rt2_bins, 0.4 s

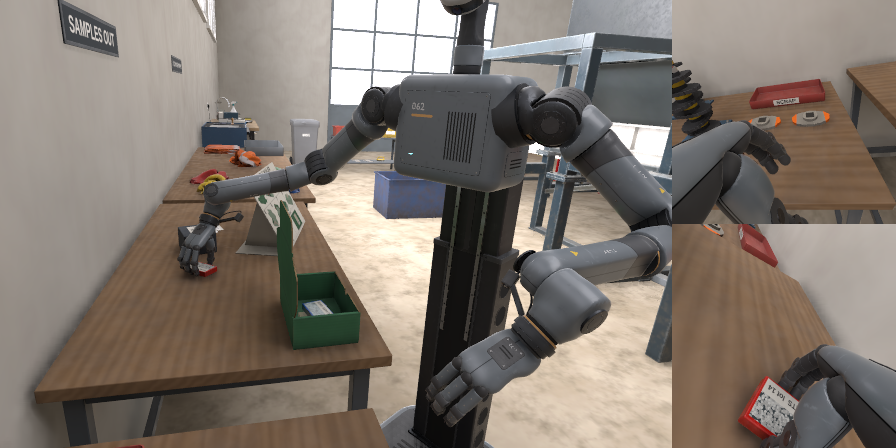R 422 -626 21, 1 -1 -100, 94 34 0, 50, tips 17 12 124, 26 78 125, 6 78 125, -15 79 121. L 450 279 125, -7 -42 -91, -99 17 0, 60, tips 16 -9 123, 27 -84 125, 6 -85 125, -16 -85 121. Base. Camera 978 538 563, -67 -68 -30, -72 69 4

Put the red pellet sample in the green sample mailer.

0 116 155 166 128 128 111 161 128 128 128 128 128 128 128 128 128 128 128 128 128 128 128 128 128 128 96 128 128 128 128 128 128 128 128 128 128 128 128 128 128 128
